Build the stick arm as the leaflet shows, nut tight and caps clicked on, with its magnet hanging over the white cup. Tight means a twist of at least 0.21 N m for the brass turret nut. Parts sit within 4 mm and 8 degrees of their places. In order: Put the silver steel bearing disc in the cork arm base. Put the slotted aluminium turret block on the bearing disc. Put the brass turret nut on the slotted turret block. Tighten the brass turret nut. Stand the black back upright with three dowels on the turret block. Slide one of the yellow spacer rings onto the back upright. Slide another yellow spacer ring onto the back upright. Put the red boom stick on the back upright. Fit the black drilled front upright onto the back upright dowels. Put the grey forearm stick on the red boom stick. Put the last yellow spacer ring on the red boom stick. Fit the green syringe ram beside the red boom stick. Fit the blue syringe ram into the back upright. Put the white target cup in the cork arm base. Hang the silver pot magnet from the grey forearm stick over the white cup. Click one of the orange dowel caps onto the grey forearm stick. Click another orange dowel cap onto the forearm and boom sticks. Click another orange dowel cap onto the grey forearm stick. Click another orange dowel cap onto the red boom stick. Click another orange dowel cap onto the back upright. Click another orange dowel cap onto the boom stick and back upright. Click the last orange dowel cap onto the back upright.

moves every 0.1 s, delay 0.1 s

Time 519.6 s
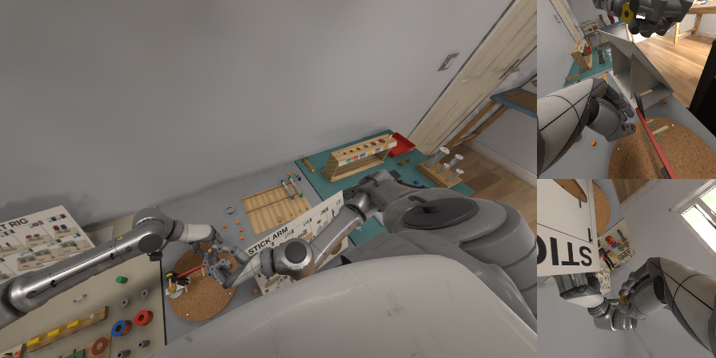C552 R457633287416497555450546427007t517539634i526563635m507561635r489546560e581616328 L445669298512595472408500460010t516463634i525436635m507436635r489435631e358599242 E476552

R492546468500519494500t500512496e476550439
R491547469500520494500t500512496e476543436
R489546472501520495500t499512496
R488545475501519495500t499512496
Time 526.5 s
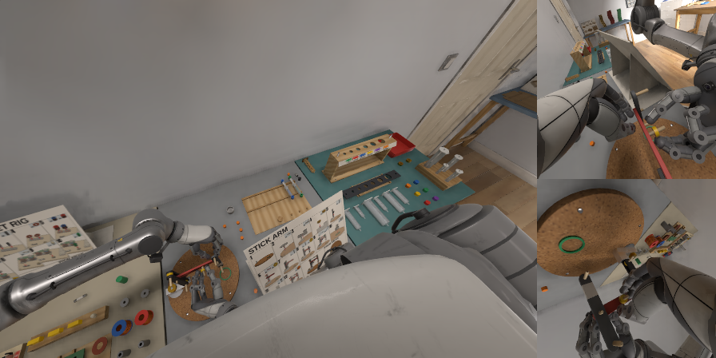C552 R442670284460500592423554467023t515532634i526571635m507571635r489545564e555647283 L445669298513595472408500460010t516463634i525437635m507436635r489435631e358599242 E476552

R503500496m500499500r500499505
R505500491r500500504
R506497491
R505493494
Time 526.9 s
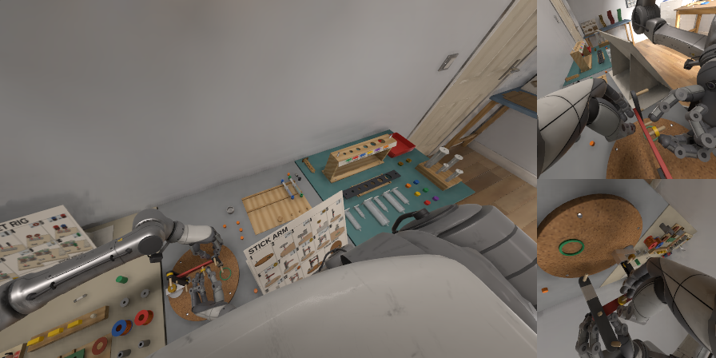C552 R443670281460500592423554467023t515531634i525570635m507571635r489543571e555648282 L445669298513595472408500460010t516463634i525437635m507436635r489435631e358599242 E476552

R503491497
R501491500
R500494503
R499497505e497499507
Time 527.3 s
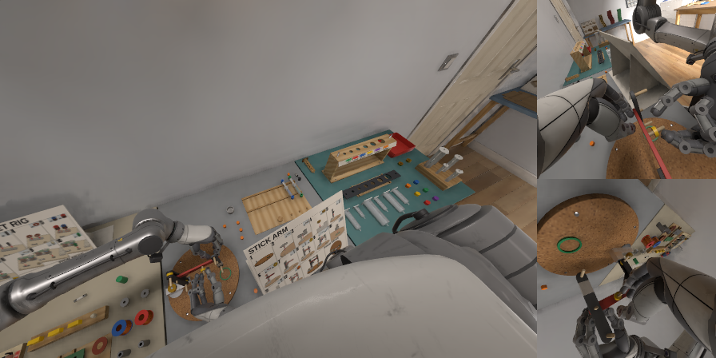C552 R443667281460500592423554467023t515531634i525570635m507571635r489543571e556648281 L445669298513595472408500460010t516463634i525437635m507436635r489435631e358599242 E476552

R499498506
R498499506
R499499504
R501499501
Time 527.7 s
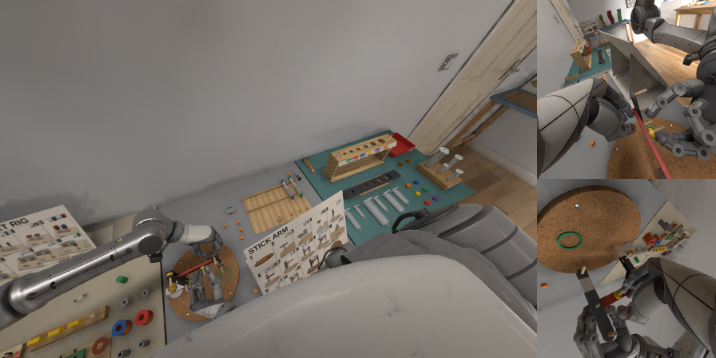C552 R442666283460500592423554467024t515531634i525571635m507571635r489543571e555647283 L445669298513595472408500460010t516463634i525437635m507436635r489435631e358599242 E476552

R505499493
R508499485
R510499480i500499500
R510500479
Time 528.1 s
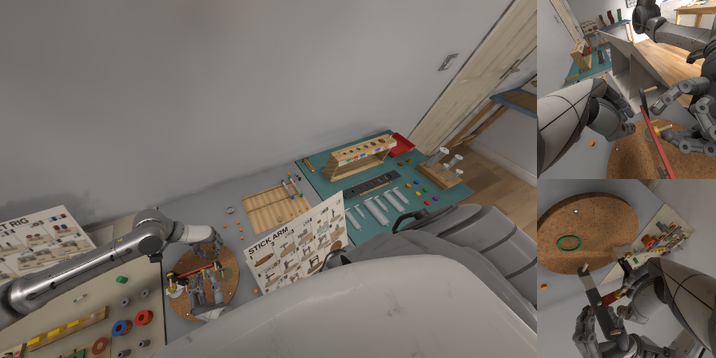C552 R444666279460500592423554467024t515531634i526573636m507571635r489543571e556648280 L445669298513595472408500460010t516463634i525437635m507436635r489435631e358599242 E476552

R507499486i500497500 L502500500
Ri500499500
hold
R501500500 L501499500
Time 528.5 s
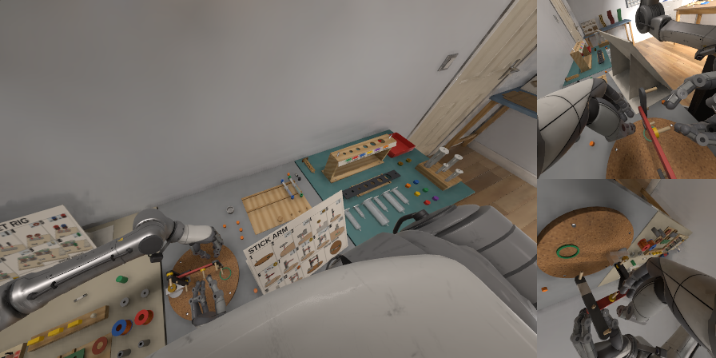C552 R445666275460500592423554467023t515531634i525570635m507571635r489543571e557648278 L445670298512595472408500460010t516463634i525437635m507436635r489435631e358600243 E476552

hold
Ri500501500
Ri500499500m500499500
R497502497t501503500i500495500m500496500 L501499499
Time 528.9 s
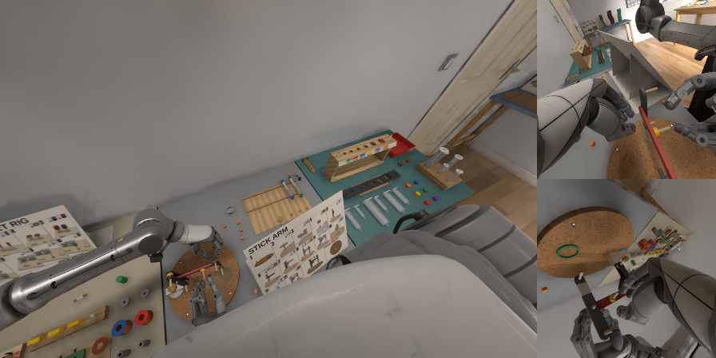C552 R446666275460500592423554467023t515531634i525570635m507571635r489543571e557648278 L445669298513595472408500460010t516463634i525437635m507436635r489435631e358600242 E476552

R492506493t501504500i500495500m500495500 L501499498
R489508491i500495500m500495500
R488507491t501503500i500495500m500495500e485502496
R489505497t500503500i500495500m500495500
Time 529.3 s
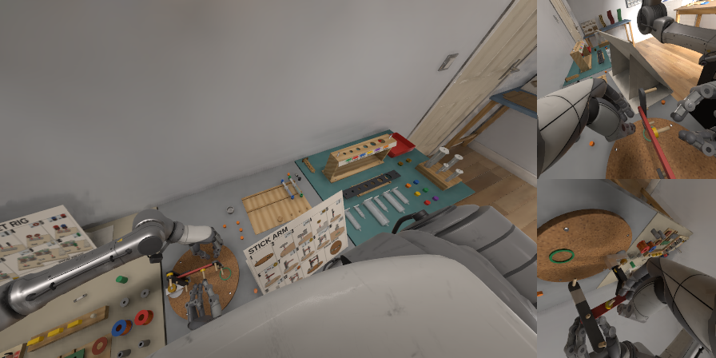C552 R441669272460500592423554467013t516535634i526564636m507565635r489543571e552649275 L445669297513595472408500460010t516463634i525437635m507436635r489435631e358599242 E476552

R492503505t500503500i500495500m500495500
R494501510t500503501i500494500m500495500
R495500512t501503501i500494500m500495500
R495499512t501504500m500495500
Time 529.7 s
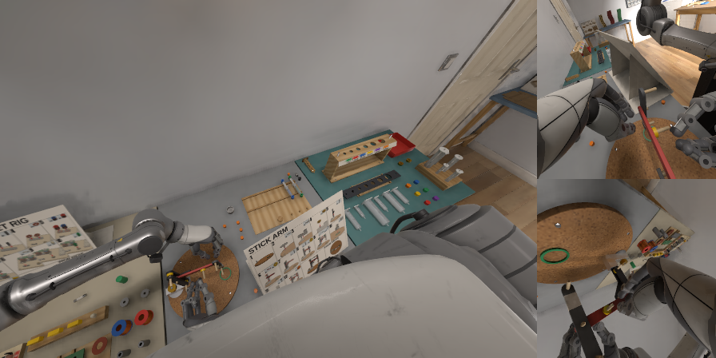C552 R438670275460500592423554467005t516538635i526558636m507559635r489543571e550649276 L445669297513595472408500460010t516463634i525437635m507436635r489435631e358599242 E476552

R496499511t501506500
R497499508t501506500
R499499505t501504500
R499499504t500505498i499497499m499497499r500500499
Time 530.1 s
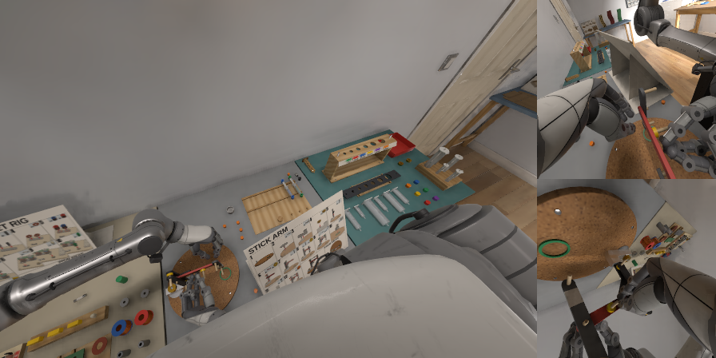C552 R436670280460500592423554467000t517544635i526555636m507555636r489543571e549648279 L445669297513595472408500460010t516463634i525437635m507436635r489435631e358599242 E476552

R499499504t501505498r500500498
R499500503t501508497i499495498m499496498r500500497
R500500503t501511496i499494498m500495498r500500497
R500499502t501511496r500500497
